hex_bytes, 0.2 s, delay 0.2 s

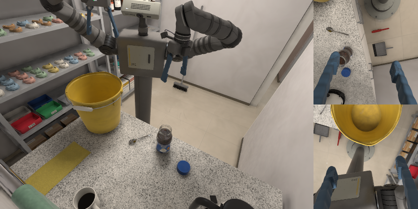R -249 265 807, 0 100 0, -100 0 10, 124. L 105 379 642, -5 100 1, 80 3 60, 109. Camera 746, 4 66 75, 100 -6 0

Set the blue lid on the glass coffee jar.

8008008008008008000006526A99A282F81652E2B6
